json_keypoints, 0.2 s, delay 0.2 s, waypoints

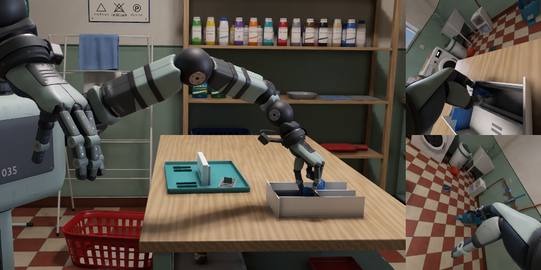R 510 -223 283, 0 0 -100, 100 0 0, 81, tips 13 -10 103, 18 89 104, 3 90 105, -11 90 102. L 540 519 69, -2 -1 -100, -100 5 2, 6, tips 13 -25 104, 13 -51 105, 6 -37 55, -9 -34 50. Base. Camera 936 -590 419, -53 83 -19, 84 54 1
{"right": {"points": [510.4, -222.6, 402.8, 459.9, -222.7, 282.9, 560.5, -222.8, 282.7], "thumb": [12.5, -10.4, 103.3], "index": [17.7, 89.0, 104.3], "middle": [3.3, 89.6, 105.3], "ring": [-10.5, 89.9, 102.2]}, "left": {"points": [542.2, 519.8, 189.2, 526.8, 519.7, 69.5, 552.9, 518.4, 68.9], "thumb": [13.2, -25.4, 104.2], "index": [13.1, -51.2, 105.1], "middle": [5.5, -37.0, 54.8], "ring": [-8.7, -33.6, 50.0]}, "base": [0.0, 0.0, 0.000]}

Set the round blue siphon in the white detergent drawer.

{"right": {"points": [510.5, -221.8, 402.8, 460.0, -221.9, 282.9, 560.6, -221.9, 282.8]}, "left": {"points": [542.0, 520.4, 171.6, 529.6, 520.1, 51.9, 549.5, 519.1, 51.4], "thumb": [13.4, -32.6, 102.4], "index": [14.1, -44.0, 103.2], "middle": [5.4, -37.0, 54.7], "ring": [-8.8, -33.6, 49.7]}, "base": [-0.2, -0.8, -0.001]}
